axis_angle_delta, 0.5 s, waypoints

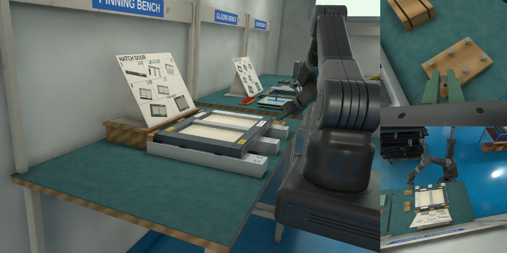R 338 -713 846, 64 -35 -68, -48 -88 0, 10. Base. Camera 56 779 1202, 44 -86 -28, -88 -47 4

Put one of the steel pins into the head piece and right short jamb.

position: 3.1 5.7 6.0; rotation: 0.01 0.01 1.00 4.7; gripper: 0.0
base: 0.0 0.0 0.0
